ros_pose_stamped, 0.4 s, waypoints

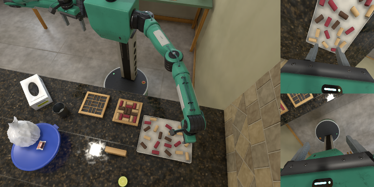R 357 -97 434, 0 0 -100, -10 -99 0, 110. L 713 683 181, 2 1 -100, -93 -37 -2, 53. Base. Camera 1003 527 1049, -47 -16 -87, -32 95 0
right_pose: {position: {x: 0.3568, y: -0.0968, z: 0.4343}, orientation: {x: 0.999, y: -0.052, z: -0.001, w: 0.001}}
right_gripper: {position: 0.1100}
left_pose: {position: {x: 0.7130, y: 0.6829, z: 0.1814}, orientation: {x: -0.827, y: 0.562, z: -0.004, w: 0.009}}
left_gripper: {position: 0.0527}
base: {forward: 0.0000, left: 0.0000, turn_left: 0.000}

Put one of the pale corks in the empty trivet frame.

right_pose: {position: {x: 0.3553, y: -0.0983, z: 0.4347}, orientation: {x: 0.999, y: -0.050, z: -0.002, w: 0.001}}
left_pose: {position: {x: 0.7130, y: 0.6827, z: 0.1827}, orientation: {x: -0.827, y: 0.562, z: -0.004, w: 0.009}}
base: {forward: 0.0690, left: 0.0729, turn_left: -0.025}
